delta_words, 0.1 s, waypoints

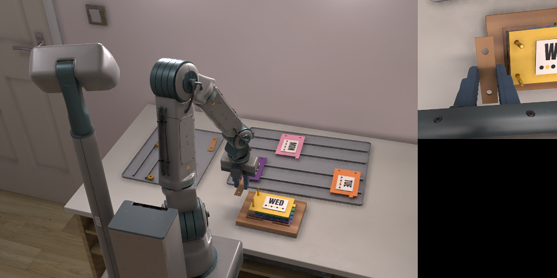R 30 1172 1334, 3 99 12, 93 1 -35, 22. Base. Camera 1285, -4 59 80, 100 6 0

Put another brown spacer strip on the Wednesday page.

R right 10 near 5 tipaway 0 close 3
